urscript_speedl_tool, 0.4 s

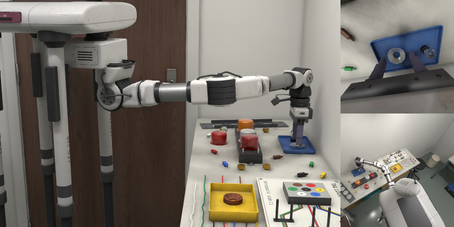R 455 490 1614, 0 100 -1, 9 1 100, 62. Base. Camera 1389, 0 24 97, 100 0 0

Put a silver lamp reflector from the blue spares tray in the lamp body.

speedl(in_tool([-0.006, -0.006, 0.040, 0.02, 0.00, 0.00]), a=5)
rq_move(146)
set_base([0.000, 0.000, 0.000])
